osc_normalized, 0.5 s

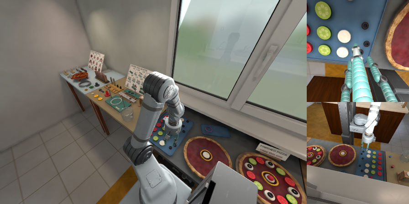R 186 -298 67, 0 0 -100, -57 -82 0, 52. Base. Camera -5 103 761, 51 -59 -63, -76 -65 0

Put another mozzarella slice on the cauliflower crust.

[0.272, 0.109, -0.169, 0.004, -0.004, 0.189, 0.19, 0.000, 0.000, 0.000]
